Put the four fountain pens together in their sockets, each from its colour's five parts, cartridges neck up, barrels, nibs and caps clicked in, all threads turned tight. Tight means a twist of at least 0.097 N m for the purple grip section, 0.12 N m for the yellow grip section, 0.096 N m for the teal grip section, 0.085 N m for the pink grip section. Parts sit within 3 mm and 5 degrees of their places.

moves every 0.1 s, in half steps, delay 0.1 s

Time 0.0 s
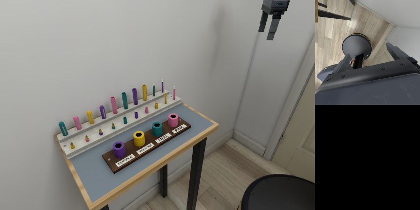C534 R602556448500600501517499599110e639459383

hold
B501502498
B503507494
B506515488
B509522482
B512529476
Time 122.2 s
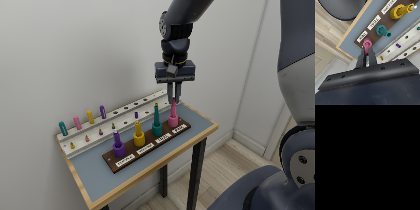C534 R509588382500600501400500494011e533467330

R503500499498608499500
R501500498500608500500
R501500498500610500500
R501500498498610499500
R503500499498610499500
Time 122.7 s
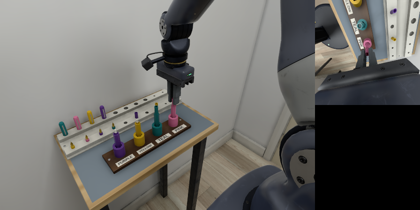C534 R509588382500600501443499582011e533467330

R503500499500610500500
R501500498500610500500
R501500498498608499500
R501500498498610499500
R503500499500608500500
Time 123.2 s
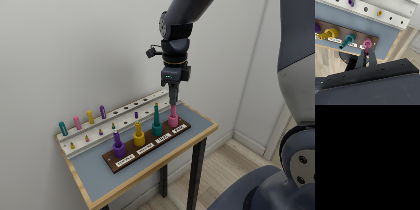C534 R509588382500600501542499591011e533467330

R503500499500608500500
R503500499500610500500
R501500498500610500500
R501500498500608500500
R501500498500608500500
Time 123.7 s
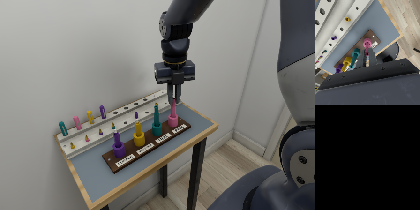C534 R509588382500600501600500509011e533467330

R503500499500610500500
R503500499499610502500
R503500499499610502500
R501500498500610500500
R500500500498610499500
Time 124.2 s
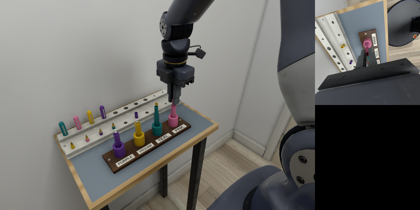C534 R509588382499600501559501419011e533467330

R500500500498608499500
R503500499500610500500
R503500499500608500500
R501500498500610500500
R501500498500602500500
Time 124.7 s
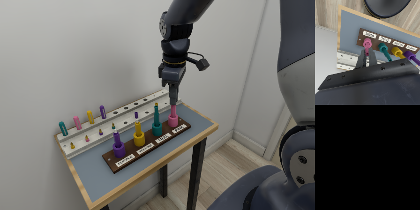C534 R509588382499600500460500408011e533467330

R501500498500564500500
hold
hold
hold
R503500499500500500510
